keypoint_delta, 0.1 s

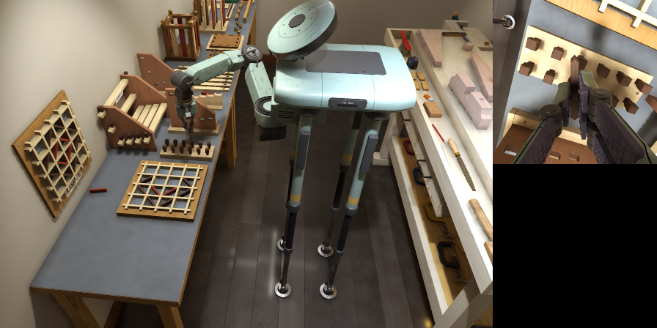R -261 980 1288, 0 100 1, -97 1 -26, 7. Base. Camera 1133, -1 68 74, 100 1 0

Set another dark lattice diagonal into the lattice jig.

R480530446490500499506500497 B500500500
